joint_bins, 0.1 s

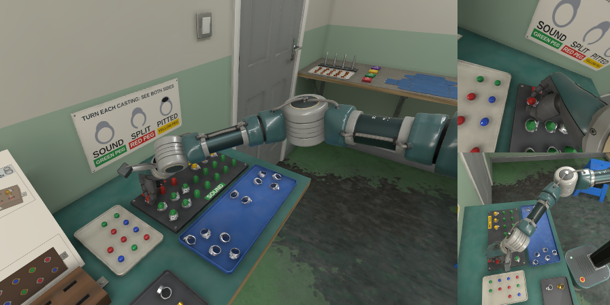R joints 82 19 -98 55 54 -57 81, 763 -104 30, 7 13 -99, 89 -46 0, 9, tips 15 30 124, 15 66 125, 6 43 72, -9 41 64, -22 40 57. Torso joints 668. Base. Camera 322 292 550, 35 -76 -55, -90 -43 1

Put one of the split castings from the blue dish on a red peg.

128 128 128 127 128 128 127 21 129 127 128 128 129 128 128 128 128 128 128 128 128 128 128 128 128 128 128
